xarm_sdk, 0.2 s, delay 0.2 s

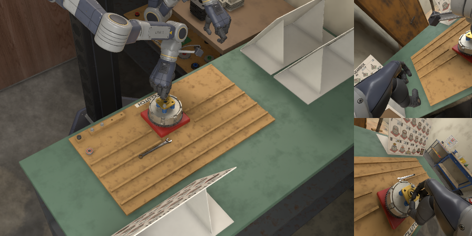R 423 -16 108, 2 -3 -100, 52 -85 4, 0, tips 18 35 106, 19 55 108, 7 45 63, -10 43 56, -22 42 51. L 363 259 202, 0 0 -100, -100 -1 0, 24, tips 16 -20 106, 16 -74 108, 6 -44 74, -10 -40 66, -22 -39 59. Base. Camera 1306 -699 1303, -49 42 -76, 61 79 3
right.set_servo_cartesian([422.8, -15.9, 108.4, 178.0, -0.1, 31.5])
right.set_gripper_position(0)
right.move_thumb(18.2, 35.2, 105.9)
right.move_index(19.4, 55.5, 108.5)
right.move_middle(6.5, 44.9, 63.0)
right.move_ring(-10.1, 42.7, 56.0)
right.move_little(-21.8, 41.8, 51.2)
left.set_servo_cartesian([362.6, 259.1, 202.5, -179.8, -0.1, -89.7])
left.set_gripper_position(212)
left.move_thumb(16.1, -20.2, 106.4)
left.move_index(16.3, -74.4, 107.9)
left.move_middle(6.2, -43.9, 73.9)
left.move_ring(-9.7, -40.5, 66.1)
left.move_little(-21.5, -39.0, 59.5)
base.move(0.0, 0.0, 0.0)

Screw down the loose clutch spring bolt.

right.set_servo_cartesian([421.9, -14.0, 107.9, 177.9, 0.1, -0.5])
right.set_gripper_position(3)
right.move_thumb(18.6, 42.4, 102.2)
right.move_index(20.6, 46.4, 102.5)
right.move_middle(6.6, 44.6, 63.6)
right.move_ring(-10.2, 43.0, 55.7)
right.move_little(-21.4, 41.8, 51.2)
left.set_servo_cartesian([362.5, 259.2, 202.2, -179.8, -0.1, -89.7])
left.set_gripper_position(216)
left.move_thumb(16.1, -20.1, 106.4)
left.move_index(15.9, -74.5, 108.2)
left.move_middle(6.2, -43.9, 74.0)
left.move_ring(-9.8, -40.5, 66.2)
left.move_little(-21.3, -39.0, 59.5)
